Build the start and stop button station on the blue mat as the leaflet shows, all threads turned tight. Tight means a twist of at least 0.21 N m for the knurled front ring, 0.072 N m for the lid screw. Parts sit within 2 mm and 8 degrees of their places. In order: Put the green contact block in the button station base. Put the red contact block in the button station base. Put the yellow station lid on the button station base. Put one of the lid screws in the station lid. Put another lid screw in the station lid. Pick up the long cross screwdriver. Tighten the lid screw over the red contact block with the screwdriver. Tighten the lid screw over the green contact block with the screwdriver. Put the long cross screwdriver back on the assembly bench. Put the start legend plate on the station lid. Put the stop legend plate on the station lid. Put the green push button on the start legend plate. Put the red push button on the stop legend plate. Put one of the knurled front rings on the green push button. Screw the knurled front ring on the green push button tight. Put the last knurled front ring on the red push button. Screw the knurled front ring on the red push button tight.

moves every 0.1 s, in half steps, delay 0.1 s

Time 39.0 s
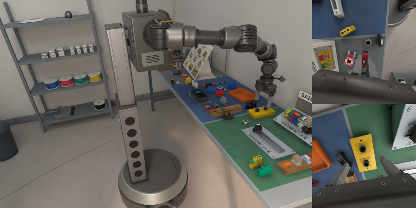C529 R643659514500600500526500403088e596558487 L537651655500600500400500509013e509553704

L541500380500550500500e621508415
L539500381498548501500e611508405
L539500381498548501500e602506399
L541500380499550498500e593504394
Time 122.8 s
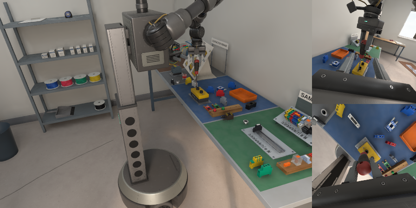C529 R560620589501600500599499490032e574512542 L542616616557506418418500443054e463575709

R500500500500372500500e500500497
R500500500500380500500
R500504500500422500500
R502506499500474500500
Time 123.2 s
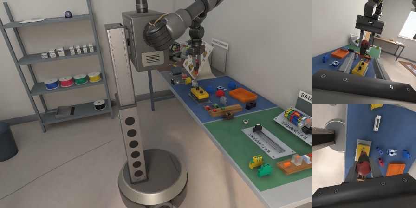C529 R560621590501600500573499569032e574512542 L542616616557506418418500443054e463575709

R500508500500542500500
R499506498500592500500
R502506499500622500500
R502506499500630500500
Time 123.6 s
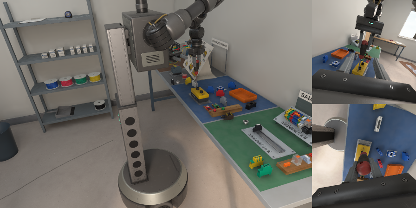C529 R560621590501600500582499558032e574514542 L542616616557506418418500443054e463575709

R502506499500630500500
R500506497500630500500
R500506497500628500500
R502506499500628500500
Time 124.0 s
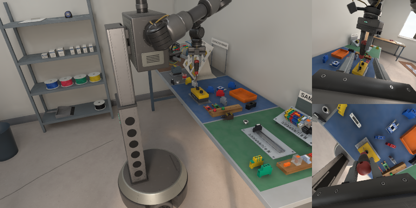C529 R560621590501600500597499475032e578520540 L542616616557506418418500443054e463575709

R500506500498628501500e512528496
R500506500498630501500
R499506498500630500500e508516497
R499506498500630500500
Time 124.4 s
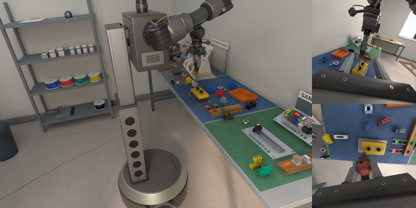C529 R560621590500600499544499410032e581525539 L542616616557506418418500443054e463575709

R499506498500630500500
R500506500498630501500e511528494
R502506499500630503500e504506495
R502506499501630502500
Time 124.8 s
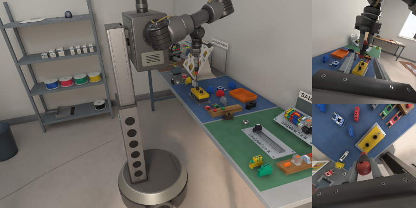C529 R560621590500600499460499408032e582529538 L542616616557506418418500443054e463575709

R499506498500628500500e505510496
R497506500500628500500e502502499
R500506500498630501500
R500506500498630501500e506514495
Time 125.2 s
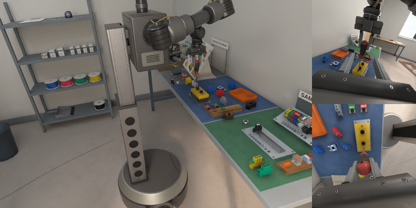C529 R560621589499600500404499470032e583529537 L542615616557506418418500443054e463575709

R500506500500630500500e501508502
R500506500500622500500e500500500
R500506500500582500500
R500506500500538500500
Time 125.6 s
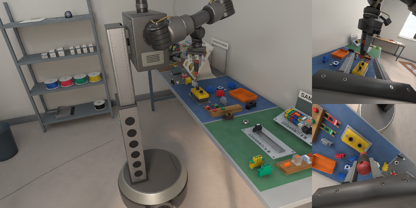C529 R560621590500600501415499552032e583529537 L542616616557506418418500443054e463575709

hold
hold
hold
R502500499
R502498499500492500500
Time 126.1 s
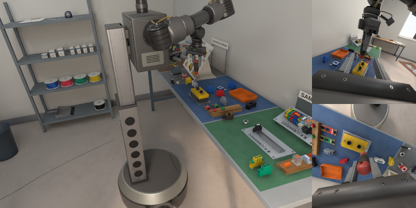C529 R560621590500600501424499565032e583530537 L542616616557506418418500443054e463575709

R500496500500454500500
R499496498500408500500e492476503
R499498498500380500500
R499498498500374500500
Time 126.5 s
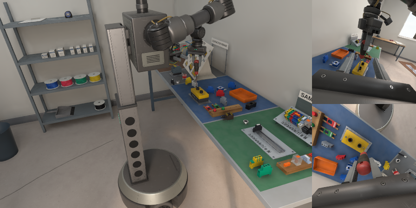C529 R560621590499600501408499540032e582528537 L542616616557506418418500443054e463575709

R500500500500374500500e488472507
R500500500500374500500
R500500500500372500500
R499498498500374500500e486472508
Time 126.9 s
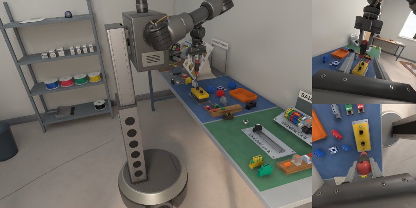C529 R560621590499600500410499457032e580522539 L542616616557506418418500443054e463575709

R499498498500374500500
R499500498500374500500
R500500500500374500500e482470509
R500500500501372502500
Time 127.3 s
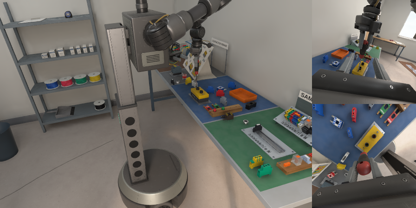C529 R560621589499600499474499404032e577517540 L542616616557506418418500443054e463575709

R500500500500374500500
R499500498500374500500e491486504
R499498498500374500500
R500498497500374500500e500500500
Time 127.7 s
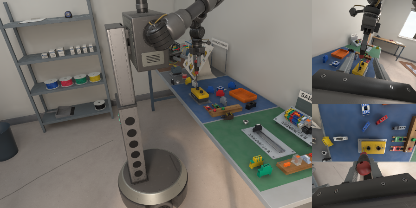C529 R560621590500600499557499418032e574513542 L542616616557506418418500443054e463575709

R502500499500374500500
R502500499501374502500e506506495
R502500499500374500500e503502498
R500500500500374500500
